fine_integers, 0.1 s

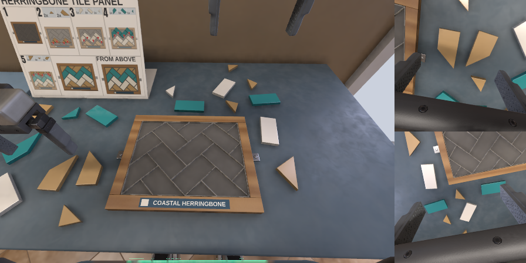R 395 -87 304, 0 0 -100, 0 100 0, 110. L 280 300 138, 0 0 -100, 0 100 0, 108. Base. Head 0 53. Camera 114 0 405, 61 0 -80, 0 -100 0
39460,-8654,30394,9,31416,6,11000,27971,29977,13817,26,-31410,42,10781,0,0,0,-14,9198

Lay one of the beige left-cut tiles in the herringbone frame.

39815,-8805,30393,558,31455,6,7219,27971,29927,13767,28,-31409,42,7842,2,5,2,-12,9193
